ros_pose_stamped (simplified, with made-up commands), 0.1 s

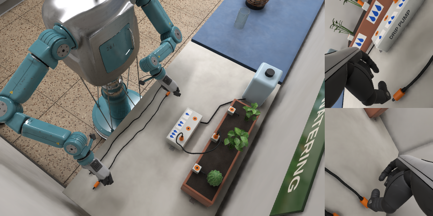R 459 -486 895, 4 -26 -96, 100 6 3, 14, tips 17 27 107, 17 67 108, 7 43 74. L 431 52 896, 4 26 -97, -100 -6 -5, 14, tips 17 -26 107, 17 -67 108, 6 -43 74. Base. Camera 773 -510 1914, -28 39 -88, 79 61 2
right_pose: {position: {x: 0.4590, y: -0.4863, z: 0.8948}, orientation: {x: 0.680, y: 0.720, z: -0.082, w: 0.107}}
right_gripper: {position: 0.0136}
right_thumb: {thumb_x: 0.0172, thumb_y: 0.0268, thumb_z: 0.1065}
right_index: {index_x: 0.0171, index_y: 0.0674, index_z: 0.1079}
right_middle: {middle_x: 0.0067, middle_y: 0.0435, middle_z: 0.0737}
left_pose: {position: {x: 0.4312, y: 0.0521, z: 0.8958}, orientation: {x: -0.723, y: 0.678, z: 0.075, w: 0.108}}
left_gripper: {position: 0.0140}
left_thumb: {thumb_x: 0.0174, thumb_y: -0.0264, thumb_z: 0.1067}
left_index: {index_x: 0.0174, index_y: -0.0674, index_z: 0.1078}
left_middle: {middle_x: 0.0063, middle_y: -0.0433, middle_z: 0.0744}
base: {forward: 0.0000, left: 0.0000, turn_left: 0.000}

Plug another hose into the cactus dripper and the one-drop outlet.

right_pose: {position: {x: 0.4481, y: -0.5048, z: 0.8895}, orientation: {x: 0.672, y: 0.720, z: -0.116, w: 0.128}}
right_gripper: {position: 0.0134}
right_thumb: {thumb_x: 0.0180, thumb_y: 0.0262, thumb_z: 0.1065}
right_index: {index_x: 0.0171, index_y: 0.0674, index_z: 0.1075}
right_middle: {middle_x: 0.0067, middle_y: 0.0435, middle_z: 0.0738}
left_pose: {position: {x: 0.4136, y: 0.0538, z: 0.8908}, orientation: {x: -0.710, y: 0.685, z: 0.112, w: 0.123}}
left_thumb: {thumb_x: 0.0179, thumb_y: -0.0259, thumb_z: 0.1064}
left_index: {index_x: 0.0174, index_y: -0.0666, index_z: 0.1080}
left_middle: {middle_x: 0.0063, middle_y: -0.0434, middle_z: 0.0738}
